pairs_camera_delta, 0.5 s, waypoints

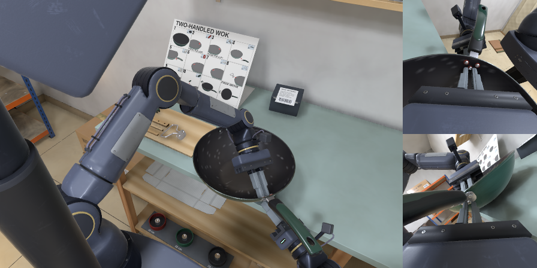R 189 203 806, -51 -65 56, 69 8 72, 7. L 179 172 821, 28 94 -22, -88 16 -44, 9. Base. Camera 746, 0 -74 -67

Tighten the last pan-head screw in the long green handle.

R: position x=+0 y=+0 z=+0 rotation rx=+0.1 ry=-0.1 rz=+0.0 grip=-3 | L: position x=-1 y=+1 z=+0 rotation rx=-3.6 ry=-9.5 rz=+4.3 grip=+1 | base forward=+0 left=+0 turn_left=+0.0
